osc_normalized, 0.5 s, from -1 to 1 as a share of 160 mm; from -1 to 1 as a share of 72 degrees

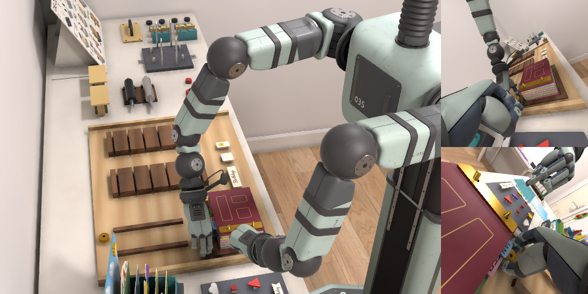R 482 -105 22, 1 1 -100, 26 97 1, 22, tips 13 21 105, 20 55 106, 5 56 105, -8 34 56. L 427 15 102, -21 -32 -93, -30 92 -25, 0, tips 18 -37 68, 14 -40 105, 5 -36 63, -8 -34 56. Base. Camera 905 812 1087, -36 -71 -60, -89 45 1

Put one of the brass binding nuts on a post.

[0.001, 0.001, -0.002, 0.000, 0.000, 0.000, 0.95, 0.010, 0.133, -0.049, -0.012, -0.070, -0.020, -0.004, -0.072, -0.026, 0.000, 0.000, -0.029, 0.000, 0.000, 0.000, 0.000, 0.000, 0.000, 1.00, 0.000, 0.000, 0.000, 0.000, 0.000, 0.000, 0.000, 0.000, 0.000, 0.000, 0.000, 0.000, 0.000, 0.000, 0.000]
